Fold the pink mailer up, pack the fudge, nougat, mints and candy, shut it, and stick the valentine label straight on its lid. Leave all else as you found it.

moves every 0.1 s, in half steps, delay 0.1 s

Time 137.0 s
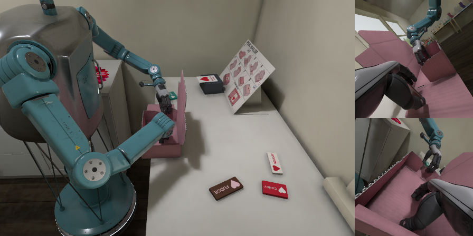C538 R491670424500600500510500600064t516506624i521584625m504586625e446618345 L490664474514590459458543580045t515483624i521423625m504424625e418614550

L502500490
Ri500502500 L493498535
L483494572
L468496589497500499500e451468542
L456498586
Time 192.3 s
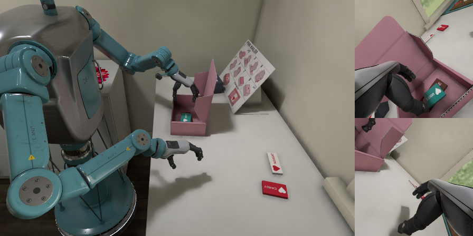C538 R513652378527596509594472519081t515499624i521595625m504595625e430600315 L512635470502600500400502506072t515496624i521410625m504410625e443619521

R514498388490518539500 L475400517501482502500
R514500388490518539500 L475400519502482504500
R510500411493514531500 L481420517502486504500e538466493
R504498457496508517500 L490458506
R501498491
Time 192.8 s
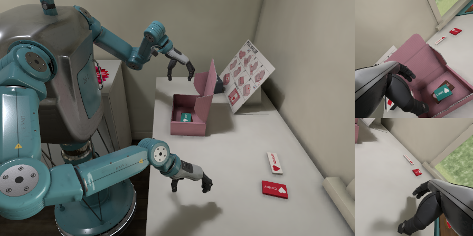C538 R515652354500600500600500507081t515499624i521595625m504595625e432589311 L507614474500600500400500494072t515496624i521410625m504410625e452612519

R501500502
hold
hold
B499497505
B497492513
L500500500 B496486523
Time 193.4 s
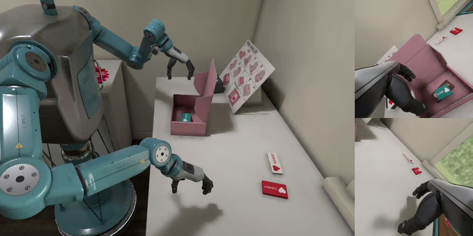C538 R516652355499600500600501508081t515499624i521595625m504595625e434589311 L506614475500600500400500493072t515496624i521410625m504410625e450612519

B494480533
B492475542
B491470550
B491465557
B490461563
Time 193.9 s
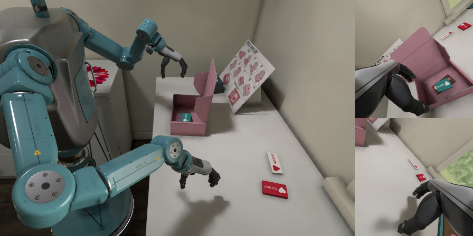C538 R524652362500600500597501523081t515499624i521595625m504595625e452589306 L497614479500600500402500478072t515496624i521410625m504410625e433612514

B489458569
B488455574
B488453577
B488452579
B488451580
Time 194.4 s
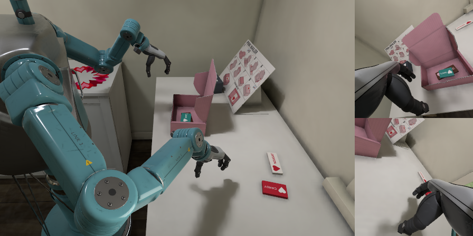C538 R536652378500600499588501548081t515499624i521595625m504595625e483589304 L478614483500600500412500452072t515496624i521410625m504410625e406612499

B487451581
B487452579
B488454577
B489456573
B489458569
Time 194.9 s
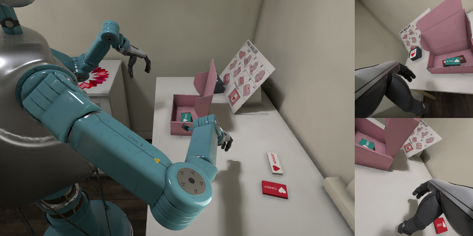C538 R543652398500600499569501572081t515499624i521595625m504595625e514589312 L457614481500600500430500428072t515496624i521410625m504410625e384612476

B490462563
B491466556
B492471548
B493476540
B494481532
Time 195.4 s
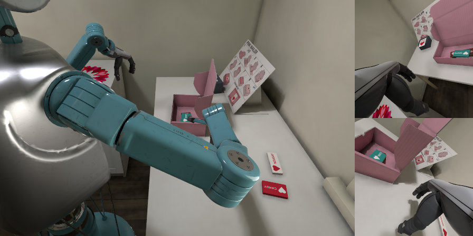C538 R545652414500600499552501585081t515499624i521595625m504595625e534589323 L443614477500600500447500415072t515496624i521410625m504410625e374612457

B495486523
B497492513
hold
hold
hold
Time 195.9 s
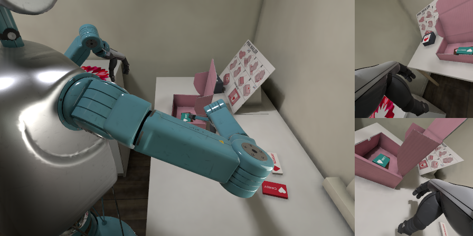C538 R545652418500600499547501588081t515499624i521595625m504595625e538589325 L439614475500600500452500412072t515496624i521410625m504410625e372612452

hold
R538502488500522500500
R578504478500544500500
R599506472502554499500
R599506474501556497500
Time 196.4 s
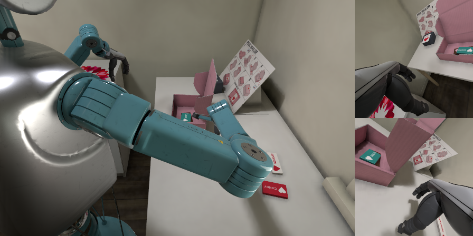C538 R555653415500600500564501577081t515499624i521595625m504595625e538589325 L439614475500600500452500412072t515496624i521410625m504410625e372612452

R598504474499556498500
R598504474499556498500
R597504472501556497500
R597504472501556497500
R597506472499554498500
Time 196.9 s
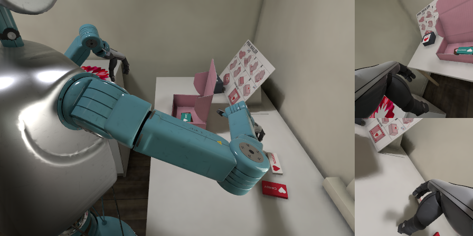C538 R580654408500600500593499537081t515499624i521595625m504595625e537593330 L439614475500600500452500412072t515496624i521410625m504410625e372612452

R598504474499554498500e499510555
R598504474501554497500
R592504477501552497500
R557504485499534498500
R522500495
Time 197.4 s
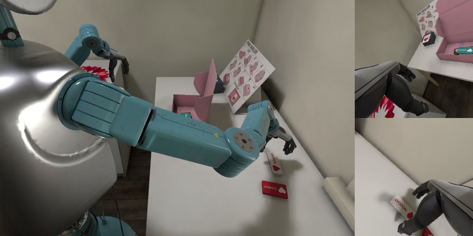C538 R603655402501600500600499494081t515499624i521595625m504595625e537595343 L439614475500600500452500412072t515496624i521410625m504410625e372612452

hold
hold
hold
hold
R497538499t500503500i500496500m500497500
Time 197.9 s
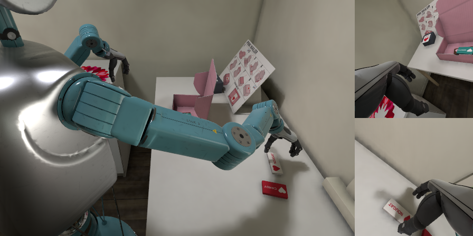C538 R606655401501600500599499489081t515499624i521595625m504595625e536595346 L439614475500600500452500412072t515496624i521410625m504410625e372612452

R497572499t500509500i500490500m500491500
R496580500t500512500i500487500m500488500
R498562501t500512500i500487500m500488500
R499534498t500511500i500487500m500488500
R500512500t500510500i500488500m500488500
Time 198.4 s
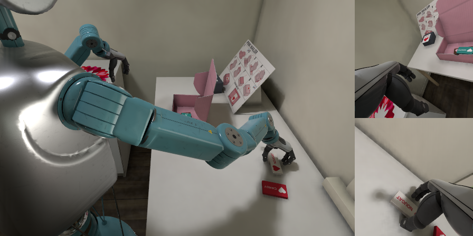C538 R605670401501600500599499489054t515512624i521579625m504581625e533600352 L439614475500600500452500412072t515496624i521410625m504410625e372612452

Rt501510500i500488500m500488500
Rt500510500i500490500m500488500
Rt501511500i500495500m500495500
Rt501503500i500499500m500501500
Rt501509498i499496498m500499499
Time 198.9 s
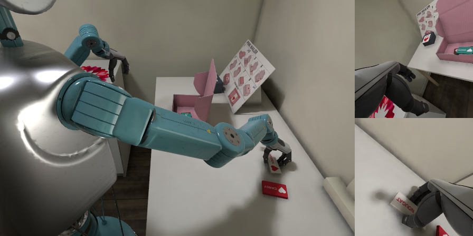C538 R605670401501600500599499489037t514516625i522567626m504568626e533600352 L439614475500600500452500412072t515496624i521410625m504410625e372612452

Rt501515497i499491497m500496498
Rt502518496i499490497m500495498
Rt502519497i500490498m500494499
Ri500489498
Rt501518497
Rm500495498
R497478499
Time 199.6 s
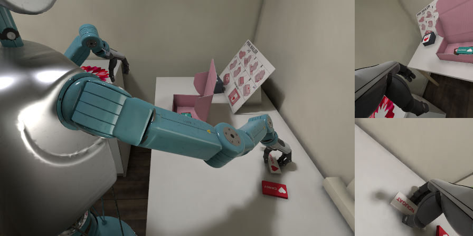C538 R605670401501600500599499489035t515516624i521566626m504567625e532600352 L439614475500600500452500412072t515496624i521410625m504410625e372612452

R492432497
R470406495
R429420491500496500500e522468417
R400448488500494500500e515472416
R383466484499494503500e508476425
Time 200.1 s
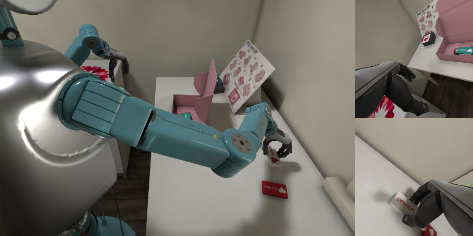C538 R596654400502600500600498490035t514517624i521566626m504568625e537594335 L439614475500600500452500412072t515496624i521410625m504410625e372612452

R378474484499496503500e504480442
R377474486499496503500
R377478495499494503500
R378482508499494503500
R380488524499494503500
